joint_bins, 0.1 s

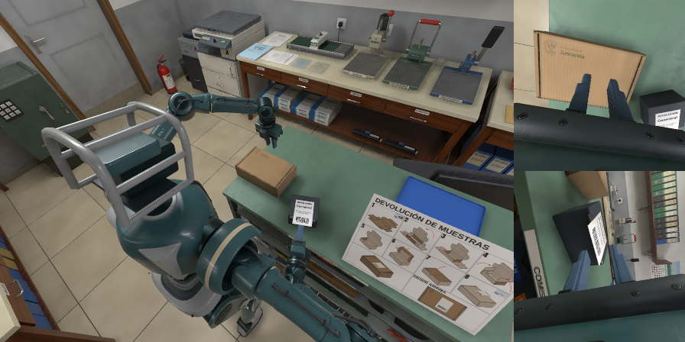R joints 65 92 -136 135 -89 -53 48, 316 -271 941, 91 38 -17, 15 7 99, 30. L joints 114 4 -124 64 123 -71 46, 568 23 1054, 10 -2 -99, -6 -100 1, 25. Torso joints 433. Base. Camera -49 -433 1786, 47 44 -76, 58 -81 -10

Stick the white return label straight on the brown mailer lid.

126 122 133 126 136 128 125 70 128 128 128 128 128 127 128 59 127 128 128 128
